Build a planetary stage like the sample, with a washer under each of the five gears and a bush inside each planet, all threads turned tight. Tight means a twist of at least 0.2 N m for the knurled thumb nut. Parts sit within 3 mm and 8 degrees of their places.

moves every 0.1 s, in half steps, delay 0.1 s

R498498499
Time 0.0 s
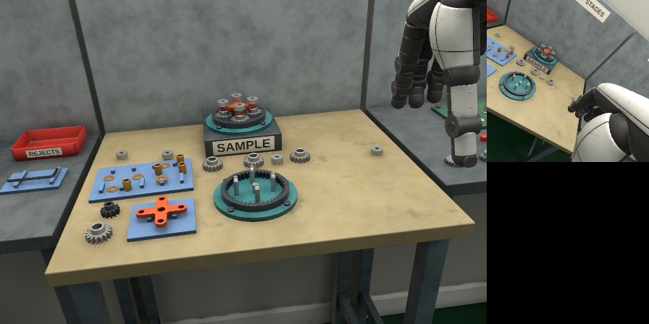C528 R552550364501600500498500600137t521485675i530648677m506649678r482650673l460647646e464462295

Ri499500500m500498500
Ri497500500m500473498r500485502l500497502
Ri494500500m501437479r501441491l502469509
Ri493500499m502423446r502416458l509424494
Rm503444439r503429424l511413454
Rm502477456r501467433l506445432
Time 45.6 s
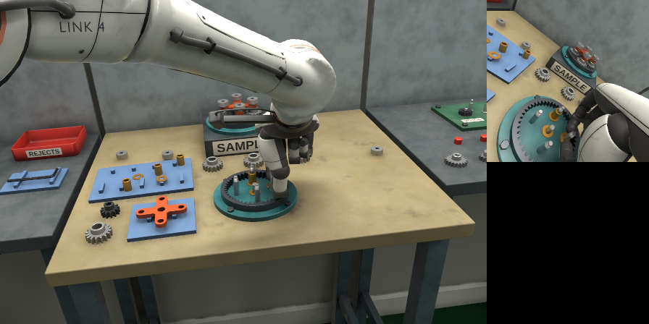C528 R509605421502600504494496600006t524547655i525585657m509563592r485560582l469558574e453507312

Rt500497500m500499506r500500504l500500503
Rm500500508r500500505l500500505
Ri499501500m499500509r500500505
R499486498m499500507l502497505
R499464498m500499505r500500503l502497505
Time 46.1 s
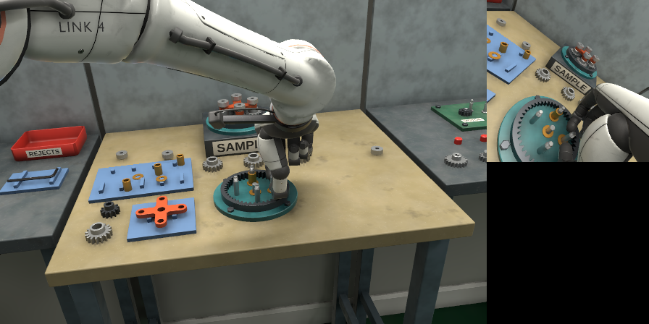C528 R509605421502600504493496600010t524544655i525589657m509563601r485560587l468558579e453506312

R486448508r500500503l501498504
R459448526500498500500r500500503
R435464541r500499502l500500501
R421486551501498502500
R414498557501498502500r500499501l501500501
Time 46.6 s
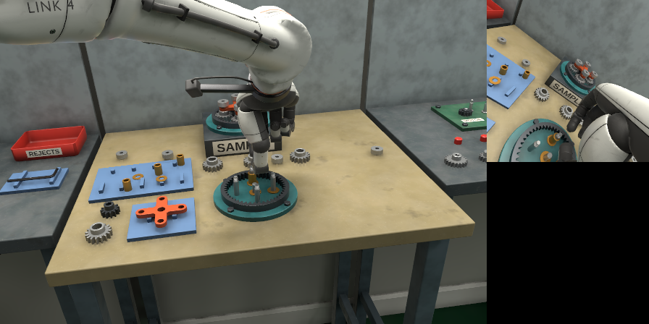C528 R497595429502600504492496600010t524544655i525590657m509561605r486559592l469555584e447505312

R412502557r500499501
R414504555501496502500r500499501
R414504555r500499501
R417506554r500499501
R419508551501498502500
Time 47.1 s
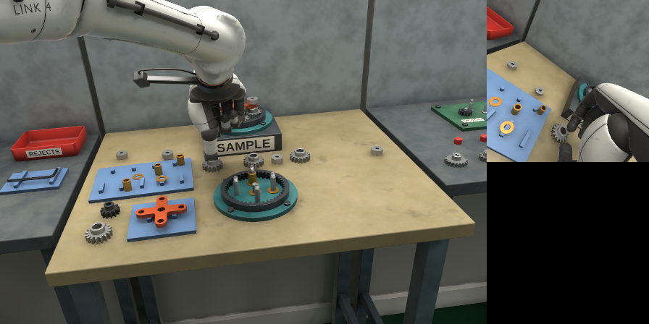C528 R473596445501600503490497599010t524544655i525590657m509561605r486557593l470555585e442507319

R433516541
R452522530
R473518516
R489508505
hold
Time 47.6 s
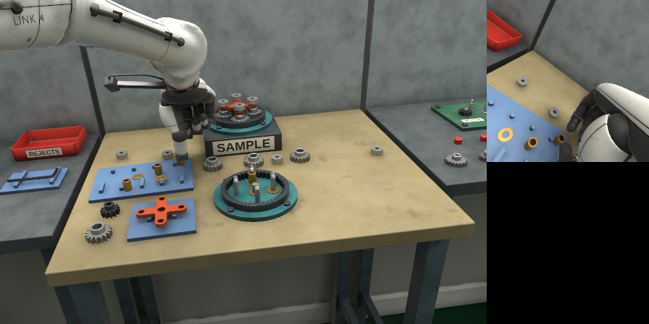C528 R461601453500600503489497599010t524544655i525590657m509561605r486557594l470555585e440509324

hold
hold
R500500500500498500500
R496504501
R494506502
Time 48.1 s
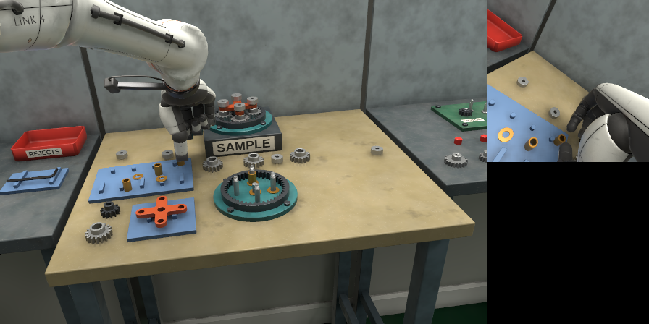C528 R461601453500600503489497599010t524544655i525590657m509561605r486557594l470555585e440509324

R494506502
R498508499
R499510498
R499510498
R499510498
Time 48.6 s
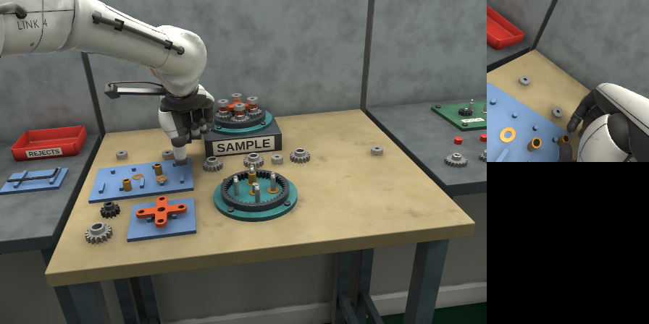C528 R460604453500600503489497599010t524544655i525590657m509561605r486557594l470555585e440510325

R499508498
R499508498
R499506498
R499504498
hold
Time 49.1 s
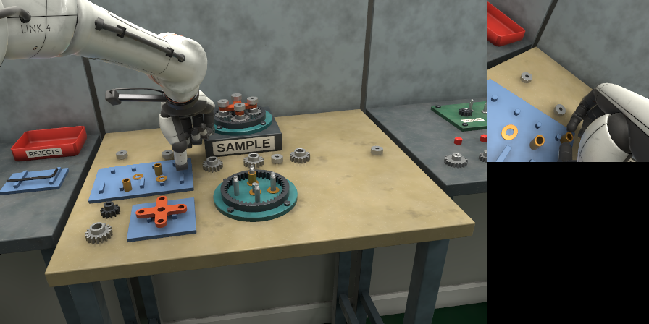C528 R460607453500600503489497599010t524544655i525590657m509561605r486557594l470555585e440510326

hold
Rt500501500i500498500
Rt500505500i500495500
Ri501495500
Ri501494500
Rt500503500i501494500
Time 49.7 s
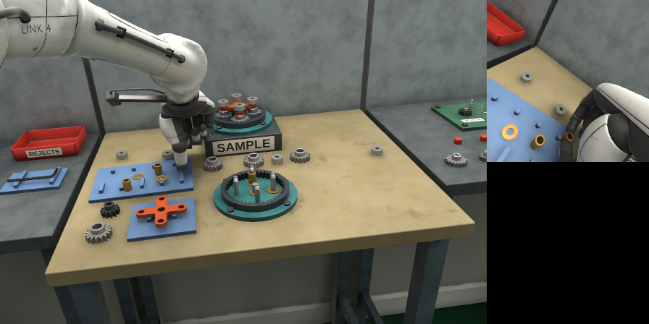C528 R460607453500600503489497599003t524549655i525585657m509561605r486557594l470555585e441510326

Ri500494500
Rt500500499i500498499l500500499
Rt501503497i501496496m500500497r500500497l500501497
Rt501506496i501494495m500500495r500500496l501500496
R501482498r500500496l501501496
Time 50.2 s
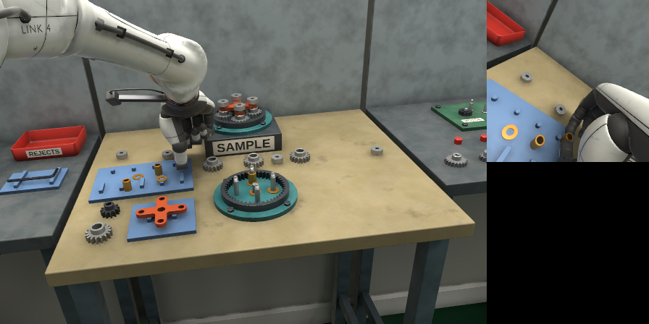C528 R460607453500600503489497599002t524549654i526582656m509562603r486557592l469556583e441510326

R505460495t501507498i501494498m500500495r500500496l501501496
R526450482502502499500m500500496r500500496l501501496
R556460462m500500496r500501496
R575472448501502502500t500506498i501493497m500500496r500501496l500501497
R582478444501502502500m500500496r500501496l500501497
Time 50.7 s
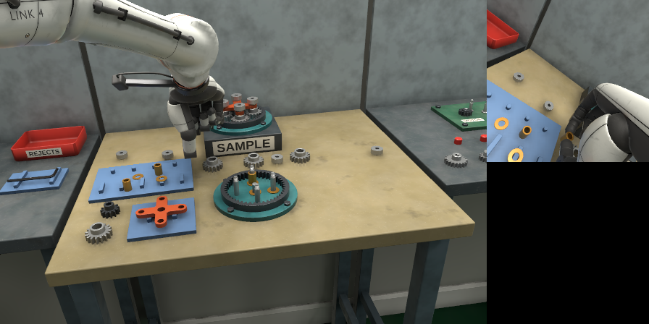C528 R469598448500600504490496599001t525550654i526582657m509562596r486557586l470557577e441508321

R582484444m500500496r500501496l500501497
R584488444500502500500m500501496r500501497l500501497
R586486443
R583484442500502500500m500502498r499502498l500501498
R584488444
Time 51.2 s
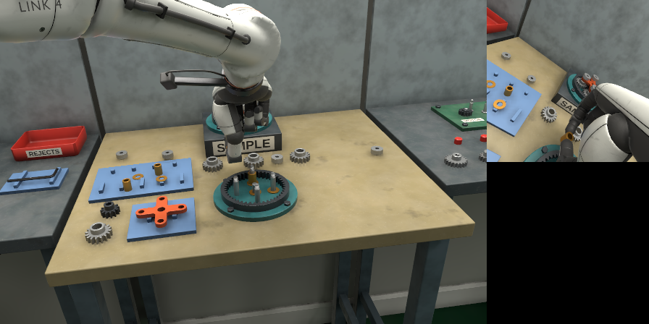C528 R492594433500600506491494599001t524550654i526581657m509563590r486559581l469559573e446505313

R579494447498502501500
R564504455498502501500
R543514469500502500500
R524516483
hold
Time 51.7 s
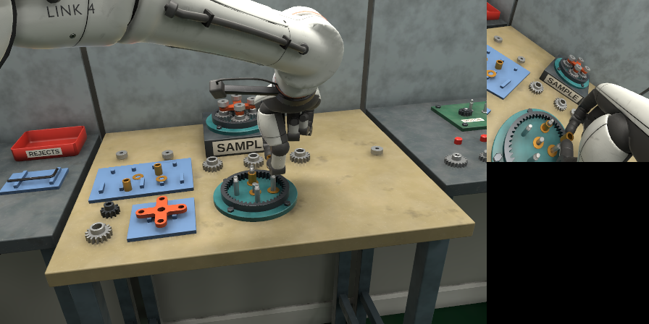C528 R509595422499600506493494600002t524550654i526581657m509564589r486560580l469559572e452506310

hold
hold
hold
R497498497499500496500
R497500497500502494500
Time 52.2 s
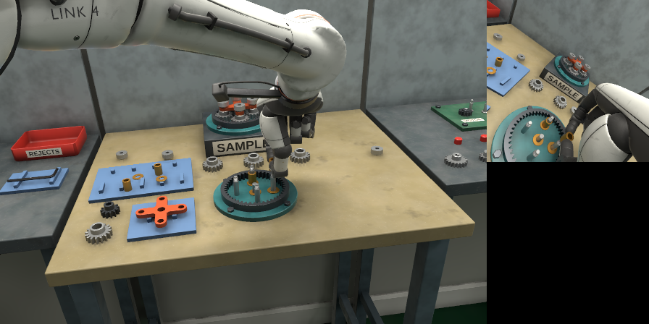C528 R509595421500600505493495600002t524550654i526581657m509564589r486560580l469559572e452506310

R498502499500502494500
R498508499
R498510499
R498510499
R499510498
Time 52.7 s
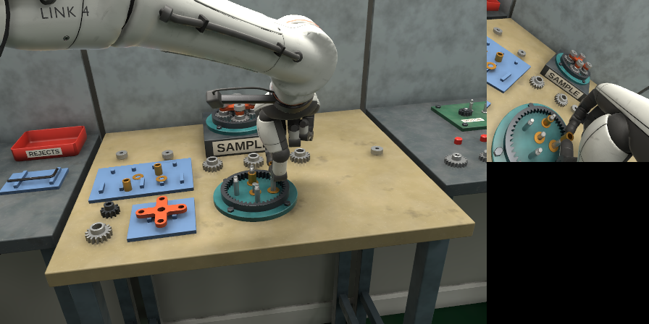C528 R509597421503600505494495600002t524550654i526581657m509564589r486560580l469559572e451505310

R499510498
R499510498
R498508499
R499510498
R499508498
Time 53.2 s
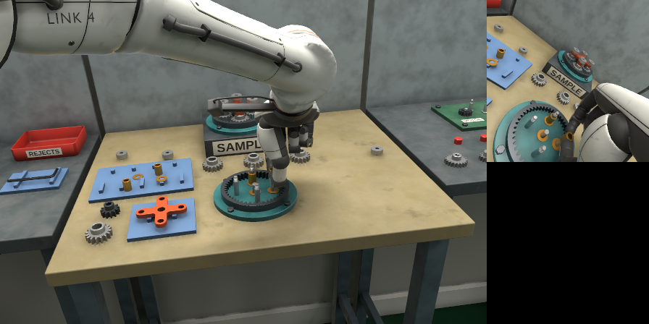C528 R509600421503600505494495600002t524550654i526581657m509564589r486560580l469559572e451506310

R499508498
R499508498
R499510498
R499510498
R499508498
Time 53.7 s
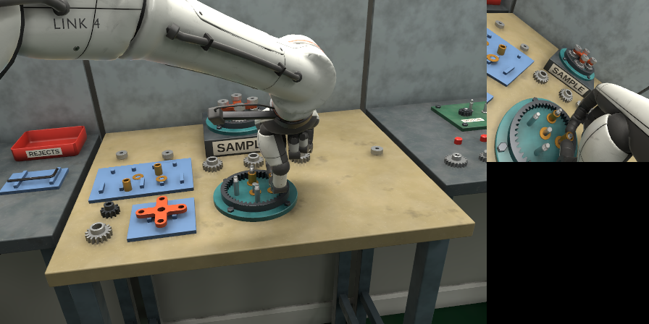C528 R509604421503600505494495600002t525550654i526581657m509564589r486560580l469559572e452506311

R499506498
R499504498
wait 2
Rr500501499
Rt500502499i500497499r500501500
Rt500499500i500501500r500499500
Rr500499500
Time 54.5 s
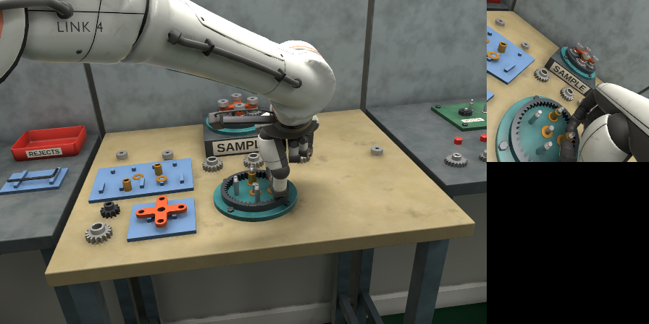C528 R509605421503600505494495600003t525549654i526582657m509564589r486560580l469559572e452506311

Rt500498500i500502500
Rt500498500i500502500
Rt500496500i499504500
Rt500496500i499505499m500498507r500497504l501497503
Rt500498500m500499508r500498509l501497508
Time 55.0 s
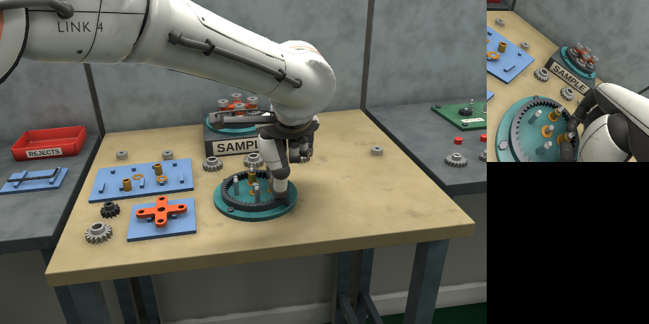C528 R509605421503600505494495600009t524545654i525587657m509563591r486559580l469558572e452506311

Ri500502500m499500508r500499507l501498506
Rm499500509r500500504
R498480499m500500503r500500503l500501504
R498458499m500500503
R474446505500506500500m500500503r500500503l500500504
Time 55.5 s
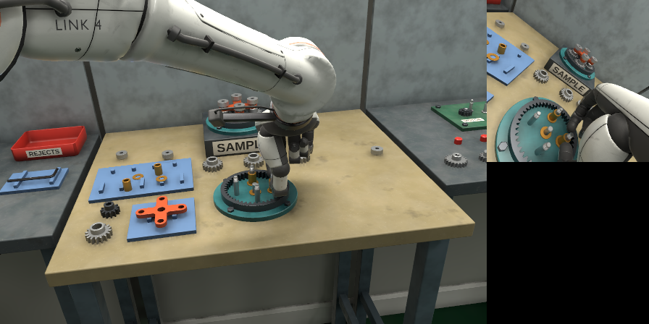C528 R509601421503600505494495600010t524544654i525589657m509562601r486557590l469557581e452506310

R443452512500516500500m500500503r500500503
R416466517500522500500m500500503r500500503l501499502
R400484519501522502500r500500503
R398498520499522502500
R400502519498522501500m500500501
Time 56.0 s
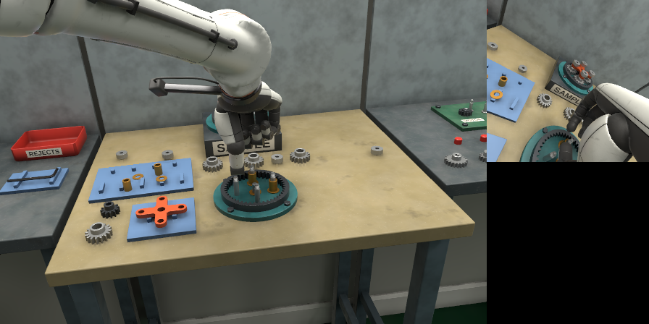C528 R490594425502600505510495599010t524544654i525589657m509562605r486557593l470556584e442501305

R403502518500522500500
R406502520501522502500
R410504519499522502500
R414514518499520502500
R419522516501520502500
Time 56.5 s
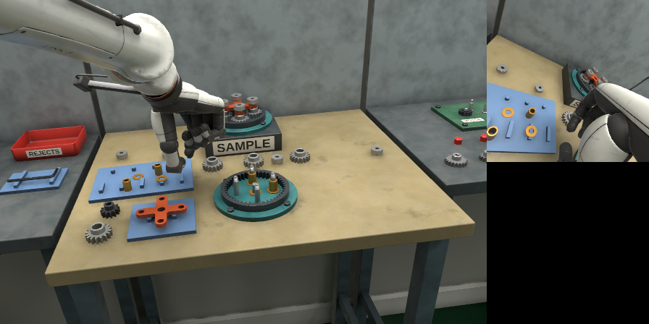C528 R464596431502600503531496595010t524544654i525589657m509562605r486557594l470556584e433499301

R443530512501516502500
R472530504501510502500
R489520499
hold
hold
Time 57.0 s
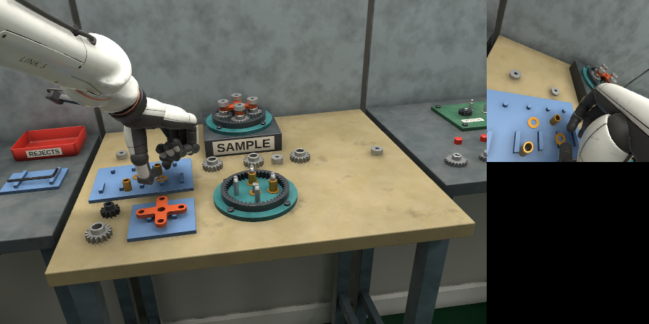C528 R453602433502600503540496592010t524544654i525589657m509562605r486557594l470556584e430500304

hold
hold
hold
R501500502
R499504504
R497508505
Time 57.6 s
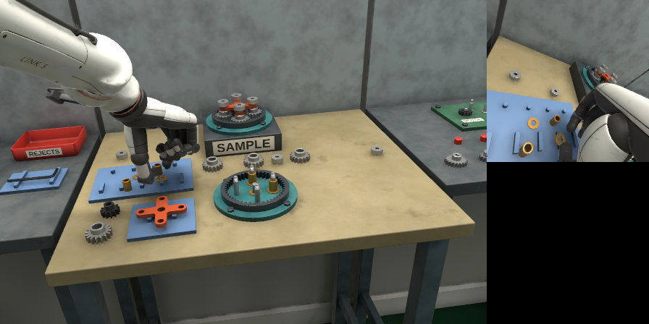C528 R454602434501600503540496592010t524544654i525589657m509562605r486557594l470556584e430500304

R497508503
R498508501
R499510498
R499510498
R499506498
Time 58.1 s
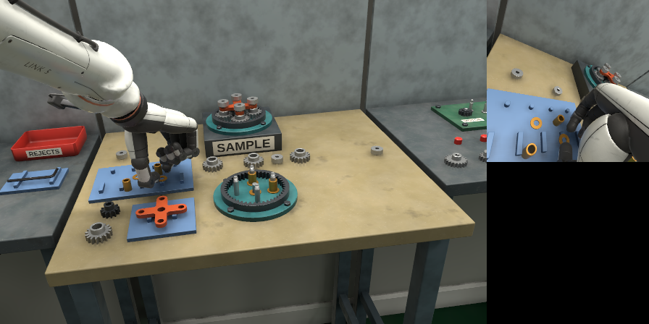C528 R453606434501600503540496592010t524544654i525589657m509562605r486557594l470556584e430501307

R499504498
hold
hold
hold
Rt500505501i500495500
hold
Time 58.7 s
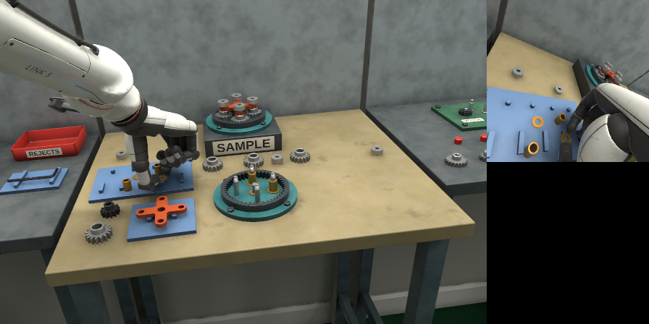C528 R453606434501600503540496592010t524545654i525589657m509562605r486557594l470556584e430501307

Rt500504500i500499499
R501498498498500501500t500503500i500500499
hold
Rt500502500
Rt500503500
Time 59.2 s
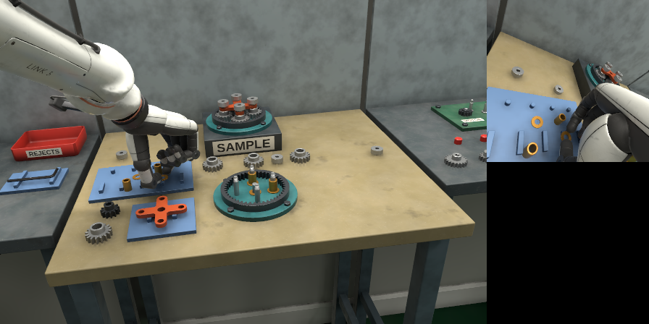C528 R453606434501600503540497592003t524550655i525588657m509562606r486557594l470556584e430501307

hold
Rt500503500
R499500498t500500499i500497499m500500499r500500499
Rt500503497i501494497m500500496r500500496l500500497
Rt501505496i502491496m500499495l501500496
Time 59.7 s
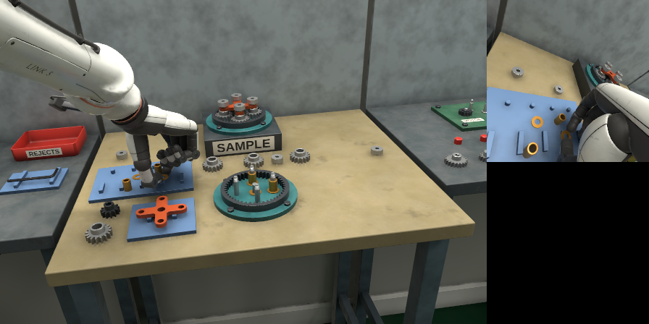C528 R453606434501600503540497592002t524552655i525588657m509562605r486557594l470556584e430501307

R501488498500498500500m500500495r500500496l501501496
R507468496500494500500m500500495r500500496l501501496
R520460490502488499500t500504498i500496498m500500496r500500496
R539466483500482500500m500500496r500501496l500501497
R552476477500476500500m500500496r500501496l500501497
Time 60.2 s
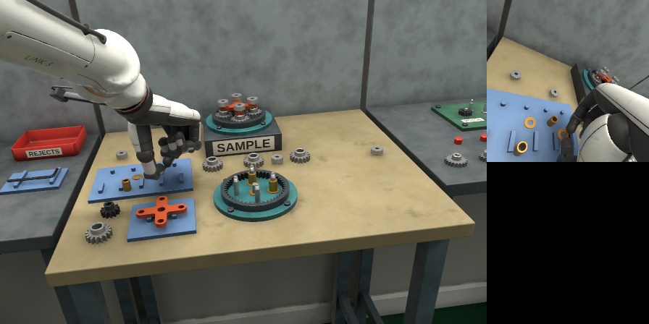C528 R456601433502600503534497594000t525552654i525585656m509562597r486557587l470557578e431500304

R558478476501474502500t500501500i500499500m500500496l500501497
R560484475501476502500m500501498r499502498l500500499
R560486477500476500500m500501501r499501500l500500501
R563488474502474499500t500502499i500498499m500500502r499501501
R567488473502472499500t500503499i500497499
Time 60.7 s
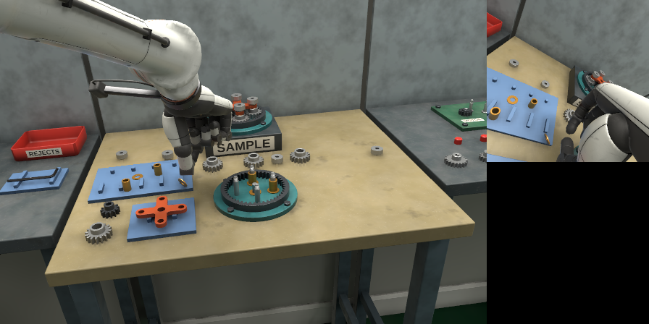C528 R472596427501600504511496599000t525553654i525584656m509563594r486559584l469558576e435500301

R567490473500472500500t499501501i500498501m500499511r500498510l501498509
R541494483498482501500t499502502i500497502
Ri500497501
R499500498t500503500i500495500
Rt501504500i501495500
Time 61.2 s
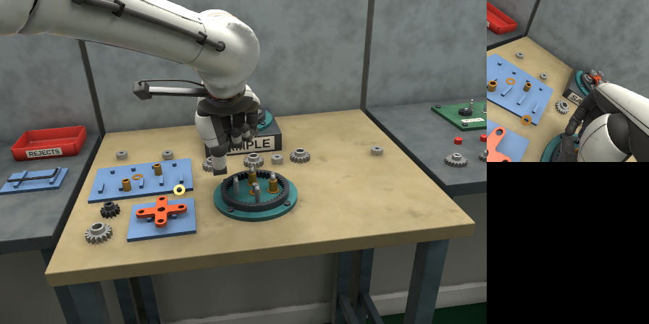C528 R483595423500600504495496600000t524556655i526581657m509561605r486557594l470556585e440501303

R499498498500500500500t500496500i500501500
Rt500490500i499508500
Rt500487500i499511500
Ri499508500
hold
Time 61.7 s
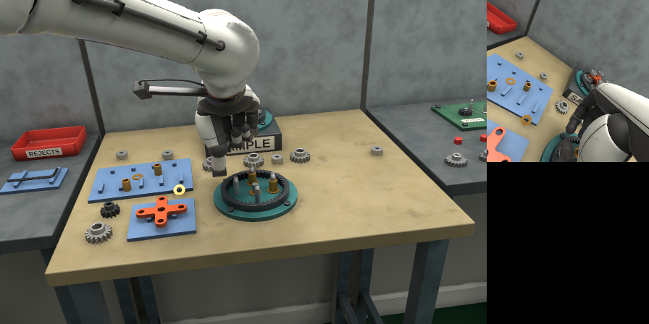C528 R483594423500600503495497600008t524546655i525588657m509562605r486557594l470556585e440501303

hold
hold
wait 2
R493498498500512500500
R485496500500526500500
R481498499500534500500
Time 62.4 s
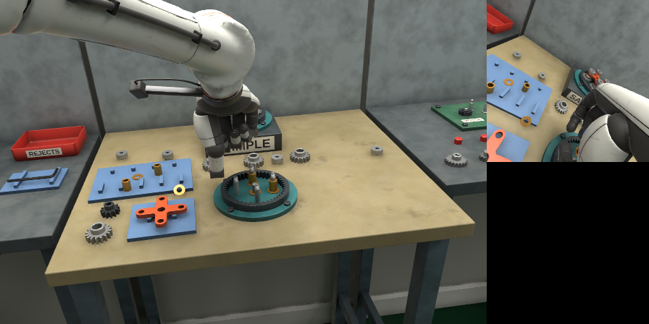C528 R482594423500600503501497600010t524545655i525589657m509562605r486557594l470556585e439500302

R481502499499536498500
R481506499499534498500
R480506501499534498500
R482506501499534498500
R481506499500534500500
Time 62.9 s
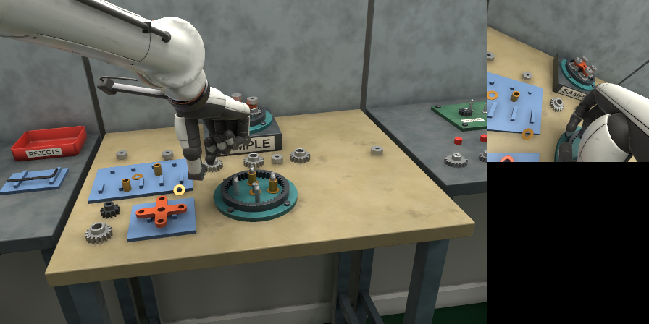C528 R477596423501600503537497593010t524545655i525589657m509562605r486557594l470556585e433499298

R482506501502534499500
R482508501499534498500
R482508501499534498500
R482508501499536498500
R481508499498536501500
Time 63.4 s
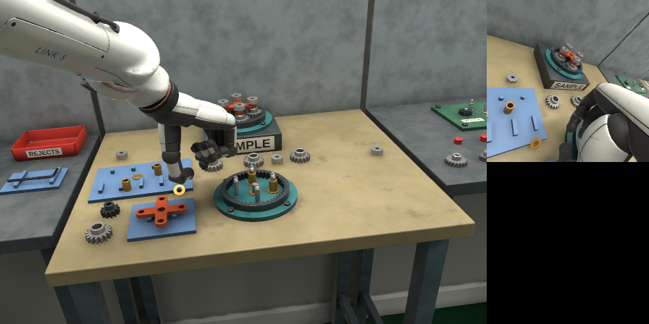C528 R472598423502600503562496578010t524545655i525589657m509562605r486557594l470556585e431499298

R482508501498534501500
R484510500499534498500
R484510500499536498500
R484508500500534500500
R481510499498534501500
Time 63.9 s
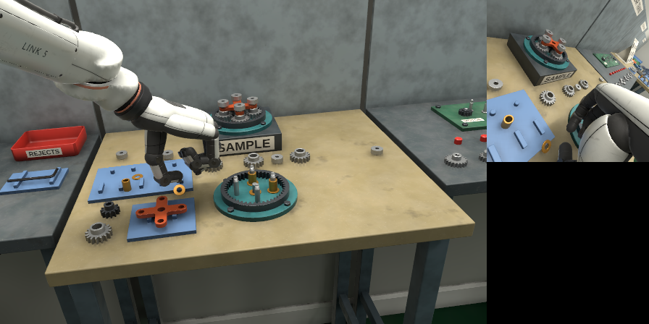C528 R468601424503600503585496553010t524545655i525589657m509562605r486557594l470556585e429500304

R481510499498534501500
R484510500498534501500
R484510500498534501500
R481510499498534501500
R487506497500524500500
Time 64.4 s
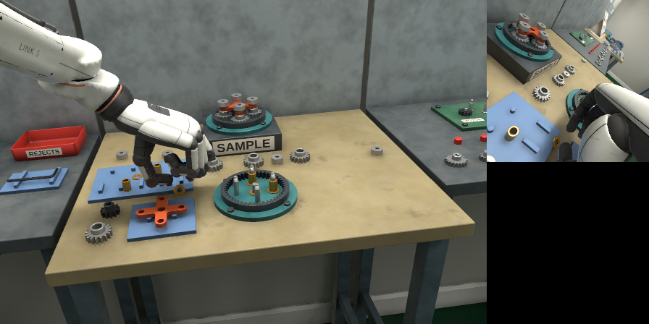C528 R462604424503600502598497520010t524545655i525589657m509562605r486557594l470556585e427504315

R496502499
R499500498
R499500498498500501500
hold
hold
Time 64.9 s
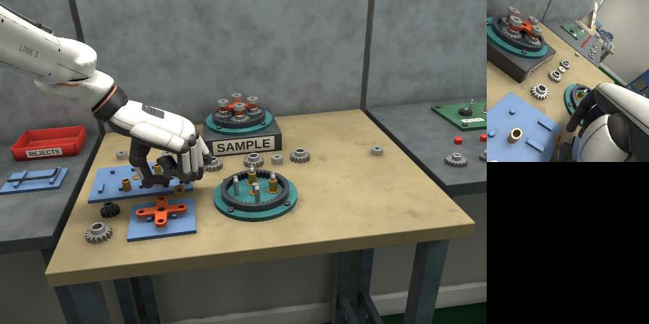C528 R462604424503600501599497515010t524545655i525589657m509562605r486557594l470556585e427505317

hold
R502500499
R503504503
R504508505501500502500
R503508503
R502508499
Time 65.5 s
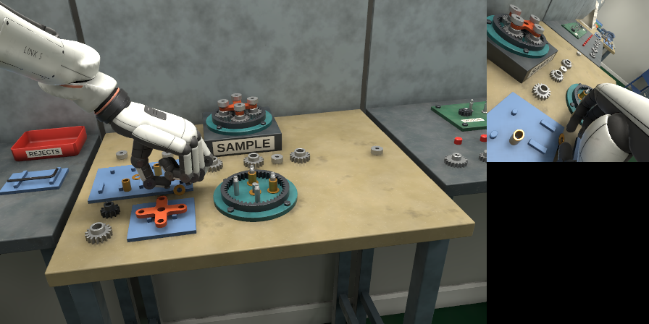C528 R462606425502600501599498515010t524545655i525589657m509562605r486557594l470556585e427505319

R502508499
R501510498
R499508498
R499504498
hold
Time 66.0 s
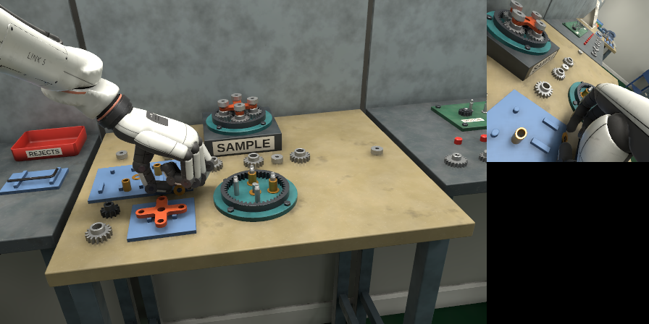C528 R462608425502600501599497515010t524545655i525589657m509562605r486557594l470556585e427506319

hold
Rt500506500i500497500
Rt500508500i500495500
hold
Ri501495500
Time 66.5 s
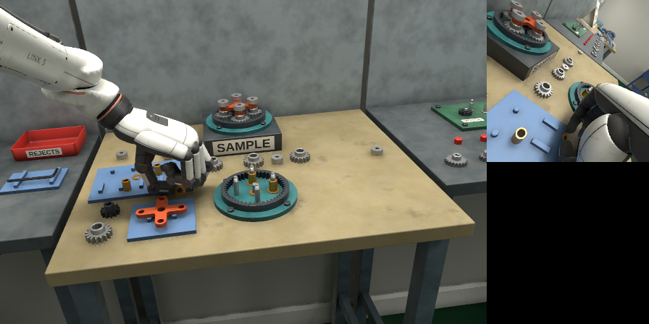C528 R462608425503600501599497515003t524550655i525586657m509562605r486557594l470556585e427506319

Rt500499499i500498499l500500499
Rt501501498i501496498m500500497r500501497l500500497
R501496498m500500496r500500496l501500496
R503478497t501503498i501496498m500500495r500500496
R513460494t500503499m500500496r500501496l501501497
